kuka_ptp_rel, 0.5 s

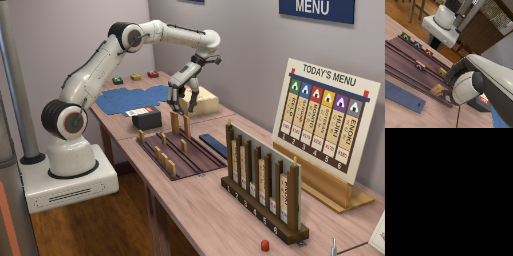R joints -20 46 62 -38 135 150, 568 220 130, 0 0 -100, -100 0 0, 23, tips 21 45 176, 33 89 178, 9 88 178, -14 57 93, -30 56 84. Torso joints 480. Base. Camera -73 -1465 732, 34 87 -36, 92 -39 -8

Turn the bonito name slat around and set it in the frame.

PTP_REL {A1 0.13, A2 1.17, A3 2.70, A4 4.02, A5 -6.47, A6 3.31}
GRIP(18.3)
SET_thumb({thumb_x -0.2, thumb_y 1.2, thumb_z 0.7})
SET_index({index_x 0.0, index_y -3.8, index_z 0.2})
SET_middle({middle_x 0.0, middle_y -2.8, middle_z 0.7})
SET_ring({ring_x -0.1, ring_y 0.8, ring_z 0.1})
SET_little({little_x -0.8, little_y 0.2, little_z 0.9})
